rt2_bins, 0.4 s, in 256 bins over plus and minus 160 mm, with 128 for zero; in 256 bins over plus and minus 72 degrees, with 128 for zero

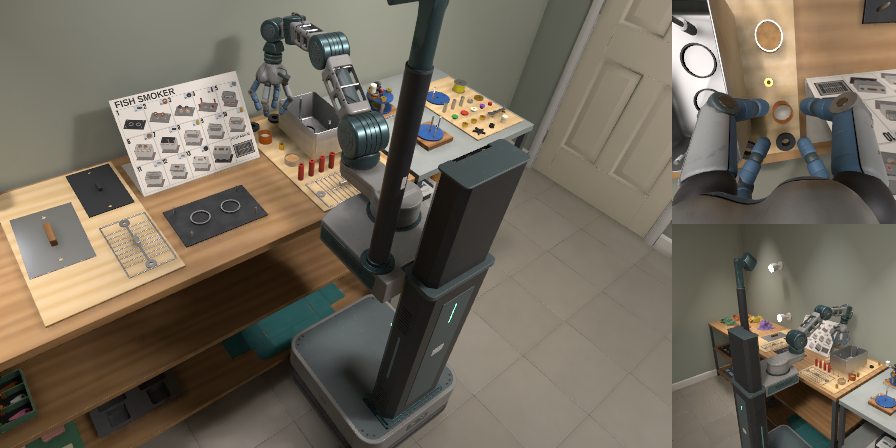R 687 24 153, -12 13 -98, 76 66 -1, 62, tips 0 -40 157, 41 0 157, 0 41 157, -41 0 157. Base. Camera -636 827 1063, 55 -48 -68, -59 -80 9

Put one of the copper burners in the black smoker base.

0 138 132 103 128 129 128 155 128 126 128 129 128 129 128 129 129 127 128 129 128 128 128
